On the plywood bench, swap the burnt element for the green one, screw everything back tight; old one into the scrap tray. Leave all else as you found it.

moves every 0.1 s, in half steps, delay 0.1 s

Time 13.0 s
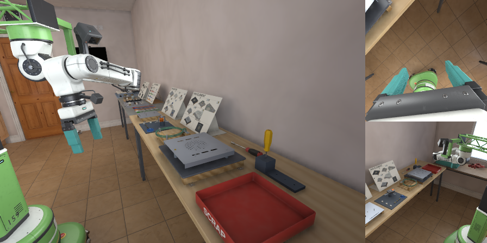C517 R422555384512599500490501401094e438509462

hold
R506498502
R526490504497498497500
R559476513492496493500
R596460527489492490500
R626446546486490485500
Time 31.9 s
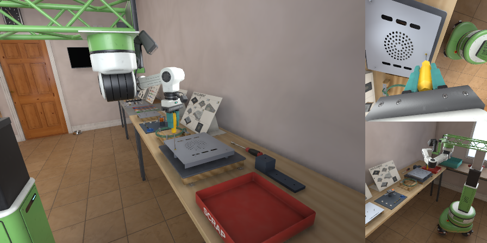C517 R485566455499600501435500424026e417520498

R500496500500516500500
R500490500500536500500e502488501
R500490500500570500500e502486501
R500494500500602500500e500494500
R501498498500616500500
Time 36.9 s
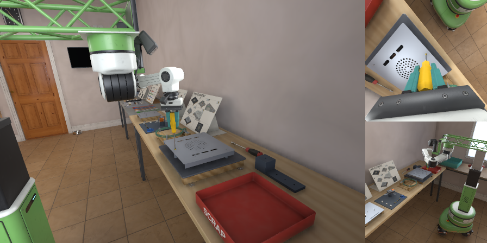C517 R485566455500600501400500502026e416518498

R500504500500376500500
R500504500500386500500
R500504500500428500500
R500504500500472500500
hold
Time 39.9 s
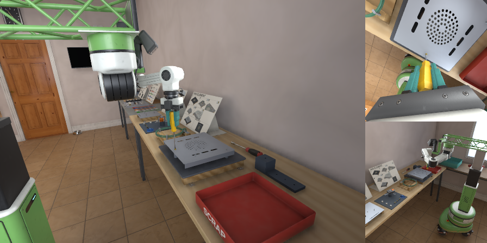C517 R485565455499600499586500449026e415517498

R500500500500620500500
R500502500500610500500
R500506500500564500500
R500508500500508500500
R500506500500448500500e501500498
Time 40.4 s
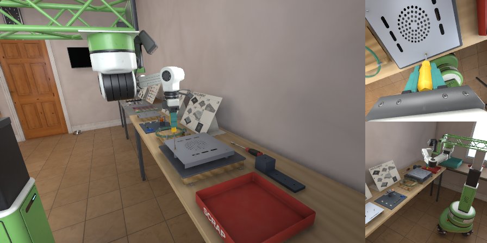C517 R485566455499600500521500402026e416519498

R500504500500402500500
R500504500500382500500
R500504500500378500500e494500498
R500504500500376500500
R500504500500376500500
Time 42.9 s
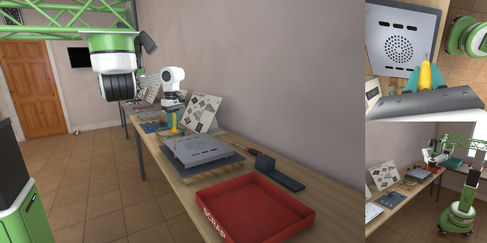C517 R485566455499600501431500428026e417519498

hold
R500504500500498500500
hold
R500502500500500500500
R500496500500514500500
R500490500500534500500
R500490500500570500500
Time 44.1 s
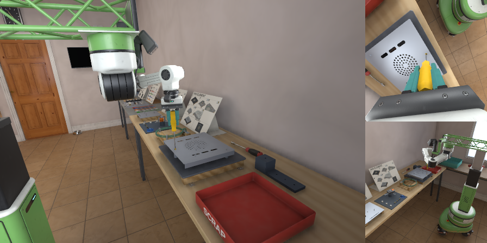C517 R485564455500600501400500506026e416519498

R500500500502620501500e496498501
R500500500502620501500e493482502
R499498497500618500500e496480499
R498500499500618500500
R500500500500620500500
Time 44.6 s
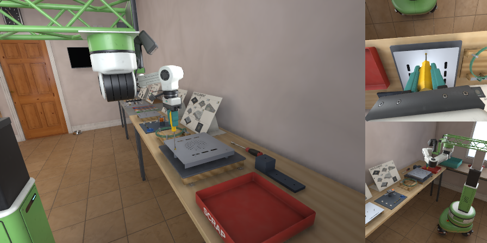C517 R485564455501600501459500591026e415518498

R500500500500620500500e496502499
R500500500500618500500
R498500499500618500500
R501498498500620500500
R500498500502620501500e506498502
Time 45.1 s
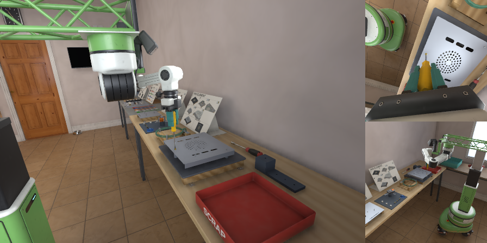C517 R485565455501600499563500578026e414519497

R500500500502618501500
R500500500500618500500
R500500500500618500500e499502502
R500500500500618500500
R500500500500620500500
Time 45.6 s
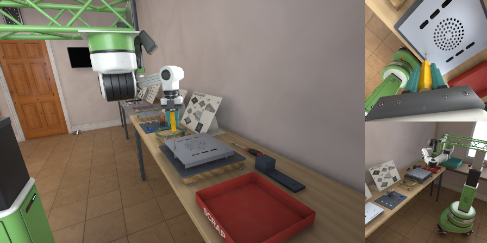C517 R485565455500600499598500480026e416520498

R500498500500620500500e504500501
R498498499500618500500
R500500500500610500500e499498502
R500506500500564500500e500492500
R500510500500508500500e498486499
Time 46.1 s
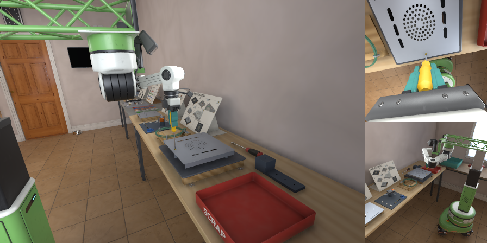C517 R485565455499600500528500404026e417520498

R500508500500448500500e494494500
R500504500500402500500e496498499
R500504500500382500500
R500504500500378500500
R500504500500378500500e494502498
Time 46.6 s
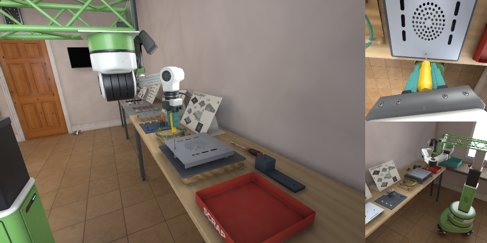C517 R485566455499600499571500429026e416518498

R500504500500376500500
R500504500500376500500
R500504500500378500500e499500497
R500504500500378500500
R500504500500376500500
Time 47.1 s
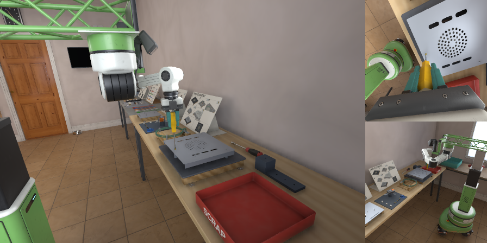C517 R485566455501600498590500543026e414518497

R501504498500376500500
R501504498500378500500e504498499
R500504500500378500500
R500504500500378500500
R500504500500378500500e501500503
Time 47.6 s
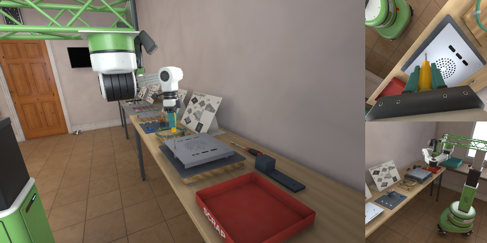C517 R485566455502600500501500600026e414518497

R500504500500378500500
R500504500500376500500
R500504500500376500500
R500504500500378500500e506500502
R500504500498378499500
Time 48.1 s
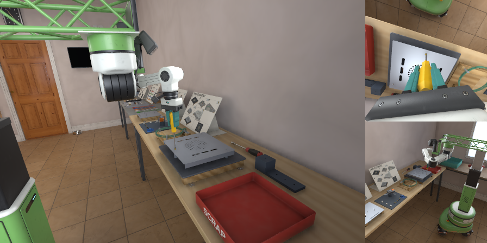C517 R485566455501600502416500554026e416518498

R500504500498376499500
R500504500500376500500
R500504500500378500500e506502500
R500504500500386500500
R500504500500426500500
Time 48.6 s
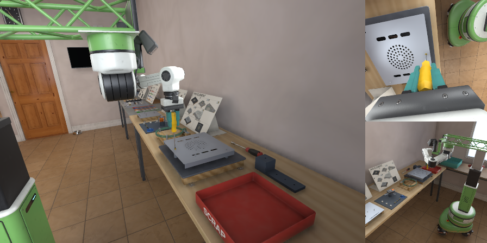C517 R485565455499600501414500449026e417518498

hold
R500504500500494500500
hold
R500502500500502500500
R500496500500514500500e500508500
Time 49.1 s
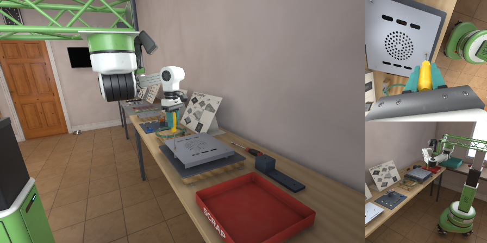C517 R485565455499600501435500424026e417518498

R500490500500534500500
R500488500500570500500
R501492498500600500500
R501498498500614500500
R500500500500618500500
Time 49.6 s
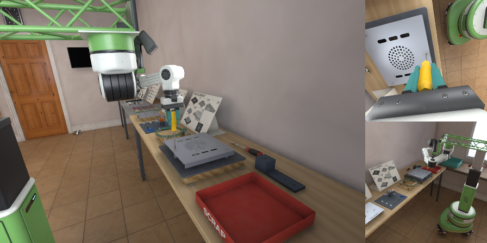C517 R485564455499600501404500473026e417520498

R500500500500620500500e492494499
R501500498500620500500e494480500
R500500500500618500500
R498500499500618500500e490498499
R498500499500618500500
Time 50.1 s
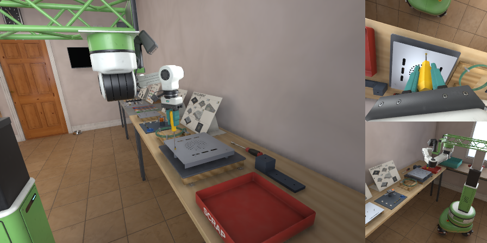C517 R485564455501600501432500573026e416518498

R498498499502620501500
R500498500500620500500
R501500498500618500500e496488501
R500500500500618500500e496480501
R498500499500620500500
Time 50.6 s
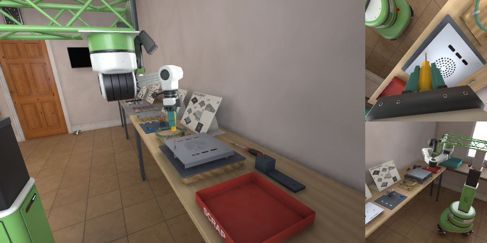C517 R485564455501600500534500594026e415519498

R500500500500620500500e500502500
R500500500500618500500
R500500500500618500500
R500500500500618500500
R500498500501620498500e504498499
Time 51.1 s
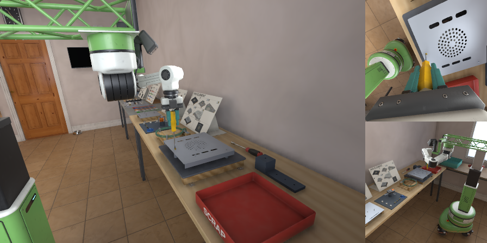C517 R485564455500600498599500512026e415518498

R500498500500620500500
R500500500500618500500
R500500500500618500500
R500500500500618500500e506500502
R500500500500610500500
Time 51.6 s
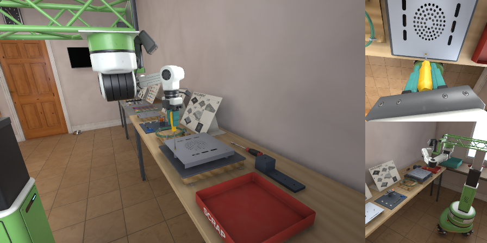C517 R485564455499600499556500417026e416519498

R500504500500564500500
R500508500500508500500
R500508500500448500500
R500504500500404500500e492484499
R500504500501384498500
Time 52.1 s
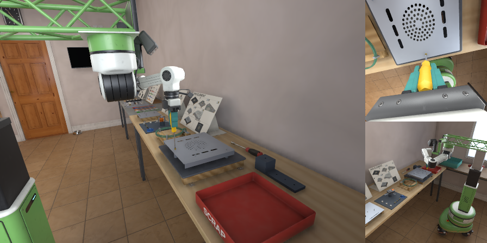C517 R485565455498600499554500416026e416519498

R500504500501378498500e490488497
R500504500500378500500
R500504500500378500500
R500504500500378500500e494502498
R500504500500378500500
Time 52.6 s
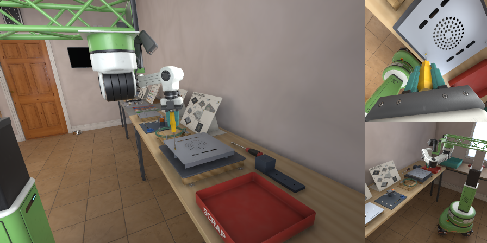C517 R485565455500600498600500499026e415518498

R500504500500378500500
R501504498500378500500e503498499
R501504498500378500500
R500504500500378500500
R500504500500378500500
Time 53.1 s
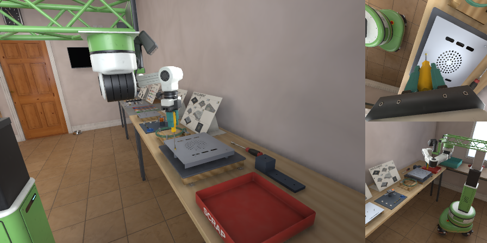C517 R485565455502600499536500593026e414517497

R500504500500378500500e509516499
R500504500500378500500
R500504500500378500500
R500504500500378500500
R500504500500378500500e506500502
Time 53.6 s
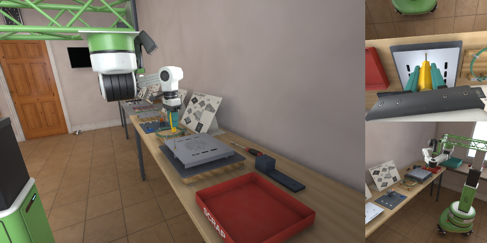C517 R485565455501600501432500573026e416519498

R500504500500378500500
R500504500500378500500
R500504500500378500500e501500503
R500504500500378500500
R500504500501378498500
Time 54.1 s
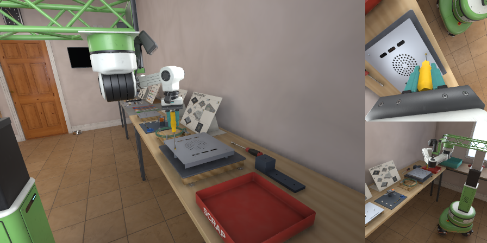C517 R485565455499600502402500483026e417519498

R500504500501386498500
R500504500500426500500e500500500
hold
hold
hold
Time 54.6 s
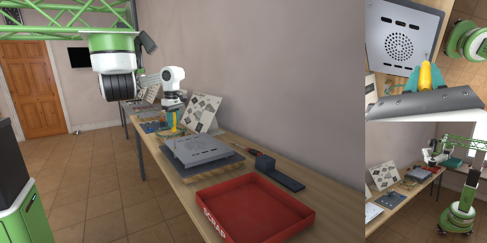C517 R485565455499600501432500426026e417519498

R500500500500506500500
R500494500500512500500
R500490500500510500500e502504501
R500488500e502510501
R500484500500502500500e506504500
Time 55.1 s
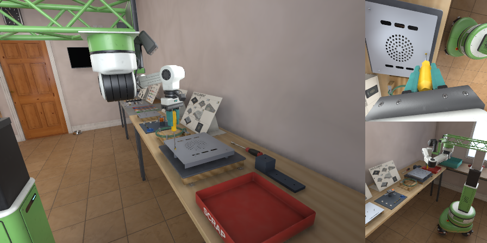C517 R485564455499600501428500431026e418520498

R505480497500504500500e516500503
R534482492500520500500e555512512
R570484485500536500500e601518518
R593492480500548500500
R599498480500552500500
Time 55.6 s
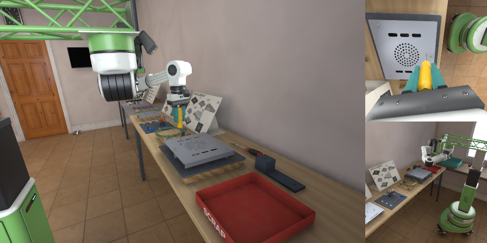C517 R495560453499600501416499445026e429522501

R601500481501554498500
R604500479501556498500
R602500477499556497500
R602500479499554497500e600502478
R604500479501554498500
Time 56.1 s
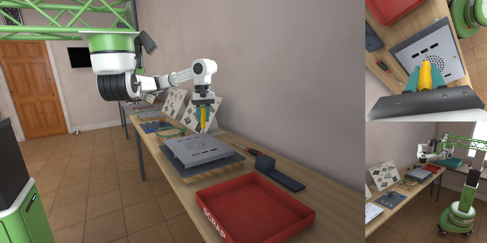C517 R523560448499600501400499493026e460520500

R604500479501554498500
R602500479501554498500e586474469
R601500481501556498500e577450471
R603500481501556498500e577446464
R603498481501554498500e577464458
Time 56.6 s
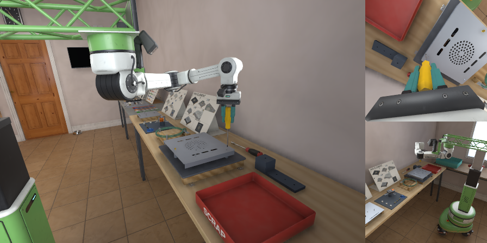C517 R550560442500600501410499543026e484515493

R603498481501554498500e574482455
R603500481499554497500e571492450
R603498481501554498500
R599502480501554498500
R585512484501546498500
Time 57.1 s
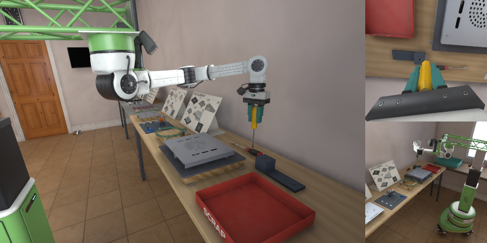C517 R578560437500600501442500581026e504510480

R564520490501534498500
R535526497501518496500
R511526499
R499518502
R499510502500500500500
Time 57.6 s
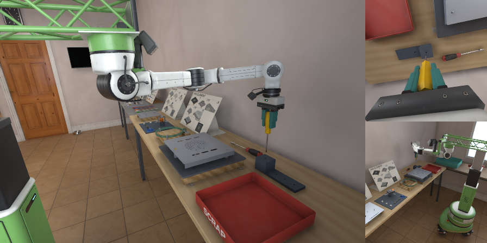C517 R589566435502600501460500592026e514512470

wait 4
R500500500
hold
hold
hold
R500516500
R500532500e497510501
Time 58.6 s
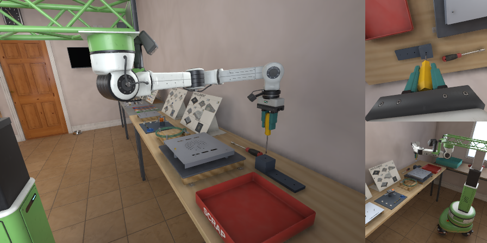C517 R589567435502600501460500592026e514513470

R498536499
R497528501
R498524499
R500520500
R500512500
